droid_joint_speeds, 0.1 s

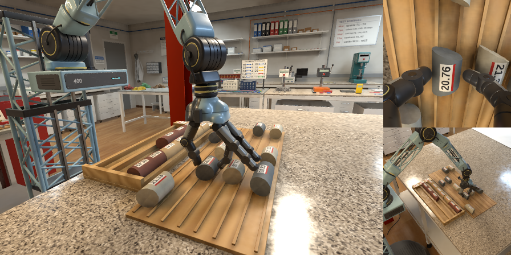R joints 1 50 -13 99 20 30 -26, 742 -127 56, 4 -1 -100, 100 0 4, 46, tips 0 -36 175, 30 123 159, 0 34 178, -30 125 157. Torso joints 673. Base. Camera 931 -635 301, -41 87 -27, 91 42 -3

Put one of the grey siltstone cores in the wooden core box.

[0.00, 0.00, 0.00, 0.00, 0.00, 0.00, 0.00, 0.69, 0.000, 0.000, 0.000, 0.000, 0.000, 0.000, 0.000, 0.000, 0.000, 0.000, 0.000, 0.000, 0.000, 0.000, 0.000, 0.00]
